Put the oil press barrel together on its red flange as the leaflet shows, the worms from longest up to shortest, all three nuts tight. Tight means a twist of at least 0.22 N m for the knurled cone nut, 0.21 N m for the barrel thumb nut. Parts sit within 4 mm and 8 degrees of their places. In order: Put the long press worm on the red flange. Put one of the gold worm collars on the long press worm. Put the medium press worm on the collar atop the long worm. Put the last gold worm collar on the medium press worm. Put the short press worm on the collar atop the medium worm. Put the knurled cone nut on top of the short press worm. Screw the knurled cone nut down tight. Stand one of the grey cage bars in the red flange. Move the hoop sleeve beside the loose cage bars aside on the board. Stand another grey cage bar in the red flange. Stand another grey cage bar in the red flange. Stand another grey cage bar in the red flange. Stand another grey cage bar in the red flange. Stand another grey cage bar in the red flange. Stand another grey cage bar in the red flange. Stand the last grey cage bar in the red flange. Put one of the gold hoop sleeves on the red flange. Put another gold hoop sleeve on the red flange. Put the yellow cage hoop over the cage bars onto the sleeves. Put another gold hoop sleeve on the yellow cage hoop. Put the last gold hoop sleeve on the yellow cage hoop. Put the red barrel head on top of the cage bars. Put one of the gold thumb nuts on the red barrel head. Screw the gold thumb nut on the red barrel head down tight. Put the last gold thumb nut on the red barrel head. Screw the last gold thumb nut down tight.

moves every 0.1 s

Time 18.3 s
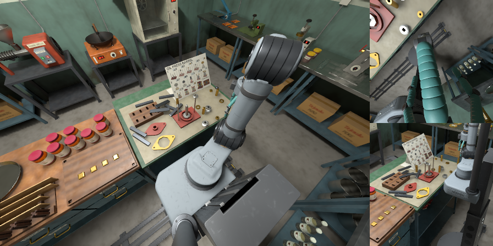C557 R574640364499600499583501556128e551539317

hold
B500497500
B500490500
B500480500
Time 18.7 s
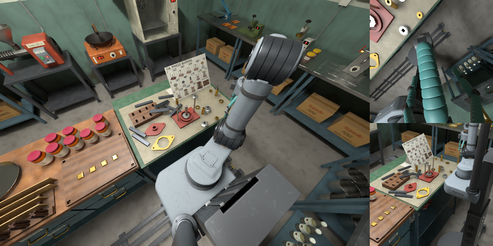C557 R574639364500600500583501556128e552539317

B500470500
B500461500
B500454501
B500447501
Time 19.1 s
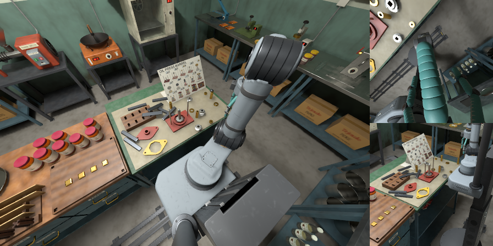C557 R574639364499600500583501556128e549539315

B500441500
B499436500
B499433501
B500432501
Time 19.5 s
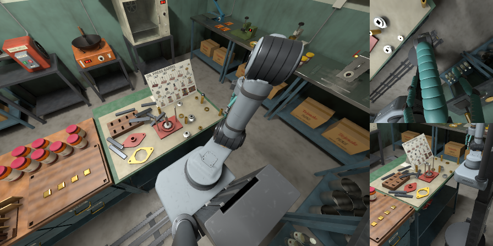C557 R574640364499600500583501556128e548539315

B500432500
B500433500
B500436501
B499440501
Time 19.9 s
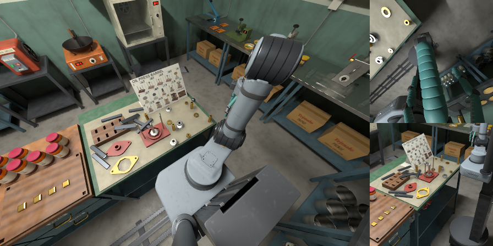C557 R574640364499600499583501556128e548539314

B499446500
B500452500
B500460500
B500469501
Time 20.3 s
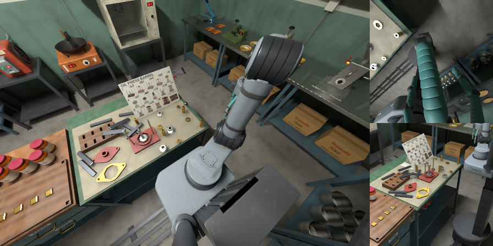C557 R574640363499600499583501556128e549539315

B500479500
B500488500
hold
hold
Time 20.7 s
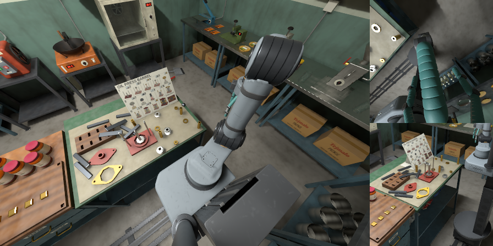C557 R574640364499600499583501556128e551539316

hold
hold
hold
hold
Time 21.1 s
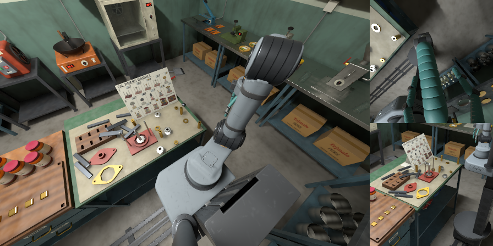C557 R574640364499600499583501556128e551539316

R500503500e500504500
R500510500e500510500
R500518500e500517500
R500524500e500521501
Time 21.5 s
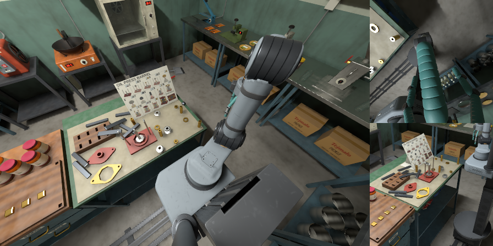C557 R574640364499600499583501556128e551539317

R500526500e501522502
R500524500e501521501
R500521500e500520500
R500519500e499520499
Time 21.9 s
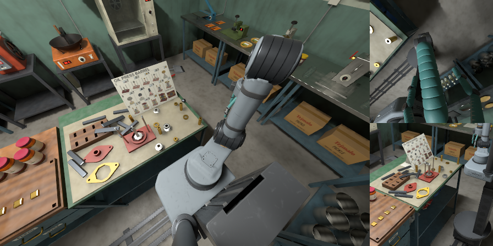C557 R574641364499600499583501556128e551538317

R500519500e500520499
R500520500e500520500
R500520500e500520500
R500518500e499520499
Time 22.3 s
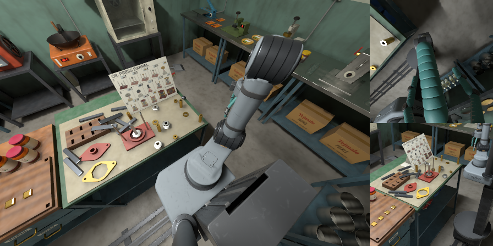C557 R574641364499600499583501556128e551538317

R500513500e499520497
R500506500
hold
hold
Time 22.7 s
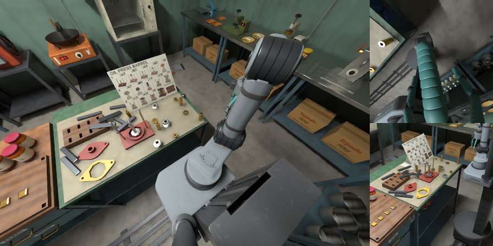C557 R574639364499600500582501557128e551539316

hold
hold
R491502500500501500497
R480505502500503500492
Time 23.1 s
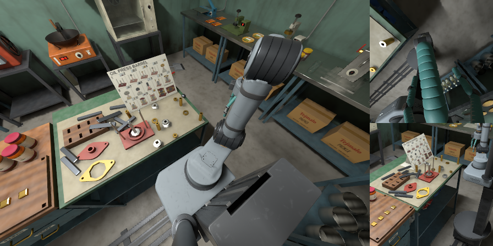C557 R571640364499600499583501555127e550539317

R467507504500505500500
R457509504500506500488
R449510505500507500500
R444511505500508500488
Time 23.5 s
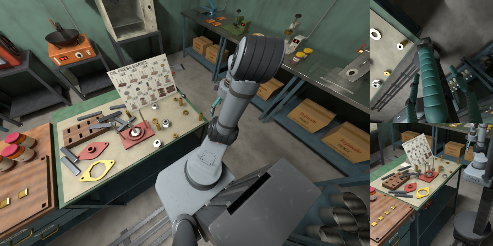C557 R552644365500600499588500547111e542538317

R442512506500508501500
R442512506501509501488
R442512505501509501500
R441512505500508501489
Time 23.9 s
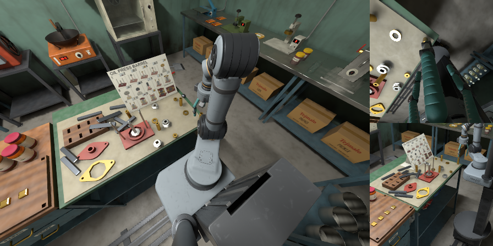C557 R527649367500600500594500535096e530538321

R441512505500508501500
R441512506500509501489
R442511506501509501500
R442511506501508501488
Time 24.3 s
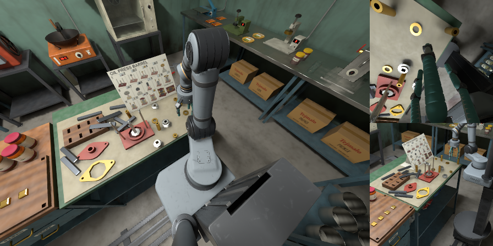C557 R501655369501600500598499522082e516539328

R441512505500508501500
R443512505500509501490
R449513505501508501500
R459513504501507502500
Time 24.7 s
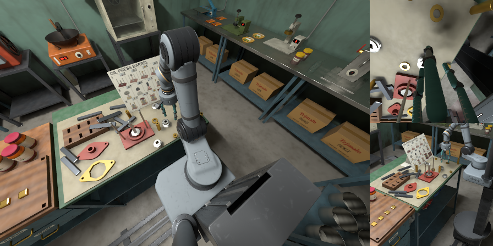C557 R478660371501600499599499510069e499542336

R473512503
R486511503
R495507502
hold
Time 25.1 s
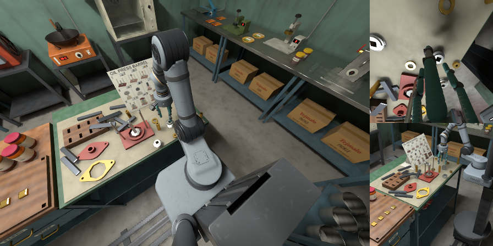C557 R473664371500600500600500508069e492544340

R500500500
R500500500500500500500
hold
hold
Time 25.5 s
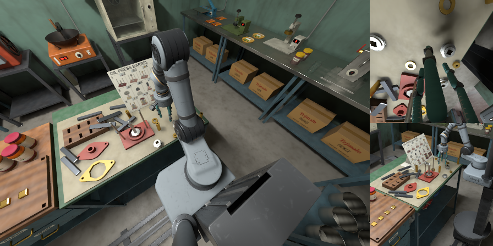C557 R473664371500600500600500508069e492544340

hold
R496500502500495502503
R491499505499489504507
R485498508498482506500
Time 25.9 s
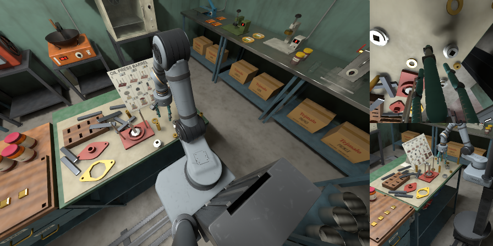C557 R470664373496600499598504519076e493544341

R481498510498476508509
R479498511498471510500
R478498511497468512509
R479499511497467512500
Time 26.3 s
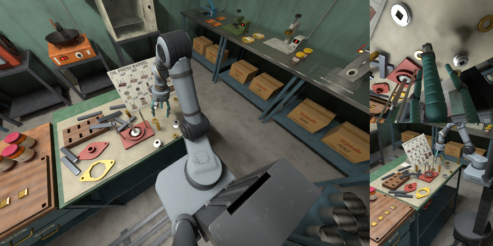C557 R460663377484598490579519559089e494548348

R481500510497468512506
R482501508497474510500
R484502508498482507500
R488505507499491504500
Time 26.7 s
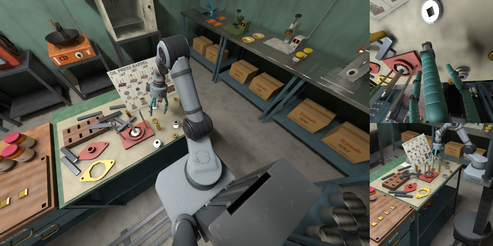C557 R453664381477595479551530580092e493554357

R492507505
R496505502
R498502501501501500500
hold
